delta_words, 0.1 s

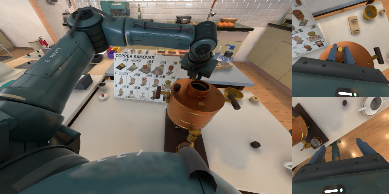R 409 223 79, -1 100 0, 87 1 -49, 98. L 223 247 376, 35 84 41, 76 1 -66, 23. Base. Head 22 45. Camera 505, 0 70 71, 100 0 0

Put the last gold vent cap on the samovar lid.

R right 0 L up 1 tipaway 0 open 9 B500500500
